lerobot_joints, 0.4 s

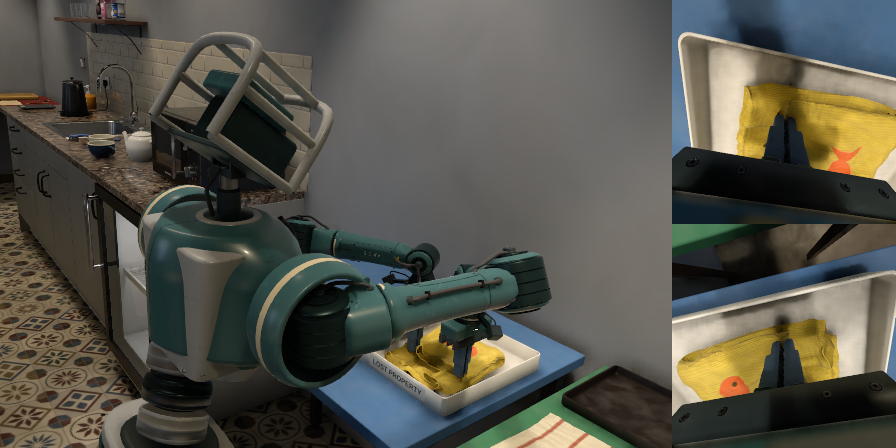R joints 99 21 -119 81 103 -66 -35, 518 -103 840, 1 1 -100, -100 -2 -1, 3. L joints 74 13 -81 75 -106 92 150, 507 28 840, -1 1 -100, 100 -3 -1, 3. Torso joints 354. Base. Camera -380 -802 1507, 58 75 -31, 80 -60 5
{"right_j1.pos": 98.5, "right_j2.pos": 20.7, "right_j3.pos": -118.5, "right_j4.pos": 81.0, "right_j5.pos": 102.9, "right_j6.pos": -65.9, "right_j7.pos": -35.5, "right_grip.pos": 3, "left_j1.pos": 74.2, "left_j2.pos": 12.9, "left_j3.pos": -81.3, "left_j4.pos": 75.2, "left_j5.pos": -106.1, "left_j6.pos": 91.6, "left_j7.pos": 149.6, "left_grip.pos": 3, "t1.pos": 354.2, "forward.pos": 0.0, "left.pos": 0.0, "turn_left.pos": 0.0}

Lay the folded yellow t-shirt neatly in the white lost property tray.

{"right_j1.pos": 100.3, "right_j2.pos": 21.4, "right_j3.pos": -117.3, "right_j4.pos": 81.8, "right_j5.pos": 103.7, "right_j6.pos": -68.0, "right_j7.pos": -35.5, "right_grip.pos": 0, "left_j1.pos": 75.9, "left_j2.pos": 13.1, "left_j3.pos": -80.3, "left_j4.pos": 76.1, "left_j5.pos": -104.7, "left_j6.pos": 93.6, "left_j7.pos": 150.0, "left_grip.pos": 0, "t1.pos": 354.2, "forward.pos": 0.0, "left.pos": 0.0, "turn_left.pos": 0.0}
